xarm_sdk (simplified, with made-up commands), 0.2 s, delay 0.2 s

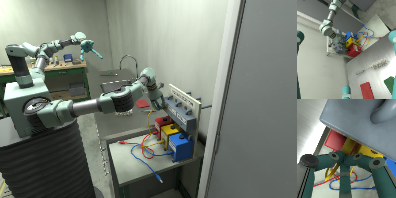R 660 -291 1083, 32 -7 -95, -28 -96 -2, 0, tips 0 -12 144, 1 4 141, -8 1 148. L 442 198 1392, 2 -93 -38, -89 16 -44, 142, tips 0 82 147, 71 -41 147, -71 -41 147. Base. Camera 52 -1006 1580, 53 73 -42, 80 -60 -2
right.set_servo_cartesian([660.4, -290.6, 1083.1, -178.9, -19.0, -16.7])
right.set_gripper_position(0)
right.move_thumb(0.0, -12.1, 144.5)
right.move_index(0.9, 3.7, 140.9)
right.move_middle(-8.1, 1.1, 147.9)
left.set_servo_cartesian([442.1, 197.5, 1392.1, -130.8, -54.9, -143.6])
left.set_gripper_position(850)
left.move_thumb(0.0, 82.0, 146.6)
left.move_index(71.1, -41.0, 146.5)
left.move_middle(-71.1, -41.0, 146.5)
base.move(0.0, 0.0, 0.0)

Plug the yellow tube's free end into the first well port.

right.set_servo_cartesian([671.7, -295.3, 1081.4, -179.1, -20.2, -17.1])
right.move_thumb(0.0, -11.0, 144.4)
right.move_index(5.9, 3.8, 144.0)
right.move_middle(4.4, -2.5, 142.2)
left.set_servo_cartesian([445.3, 197.7, 1391.0, -130.9, -54.9, -143.5])
